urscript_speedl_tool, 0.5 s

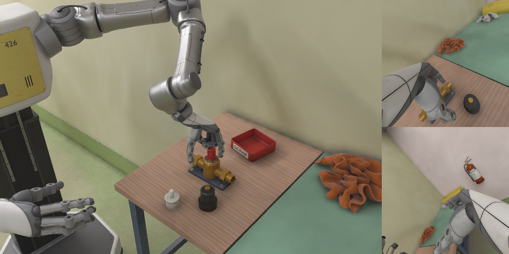R -258 535 577, 71 18 68, 70 -11 -71, 104, tips 9 -10 133, 25 112 135, 7 113 135, -11 113 131. L 21 718 925, 0 97 -23, -92 -9 -38, 52, tips 11 -5 134, 16 -99 136, 6 -47 80, -11 -43 71. Base. Camera 1665, -2 55 83, 100 3 0

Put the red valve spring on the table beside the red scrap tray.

speedl(in_tool([0.000, 0.000, 0.000, 0.00, 0.00, 0.00]), a=5) # right
rq_move(0) # right
set_thumb([0.000, 0.000, 0.000]) # right
set_index([0.000, 0.000, 0.000]) # right
set_middle([0.000, 0.000, 0.000]) # right
set_ring([0.000, 0.000, 0.000]) # right
speedl(in_tool([-0.133, -0.053, -0.032, 0.25, 0.58, -0.27]), a=5) # left
rq_move(188) # left
set_thumb([0.005, -0.030, 0.000]) # left
set_index([0.000, 0.032, 0.000]) # left
set_middle([0.000, 0.000, 0.000]) # left
set_ring([0.000, 0.000, 0.000]) # left
set_base([0.000, 0.000, 0.000])
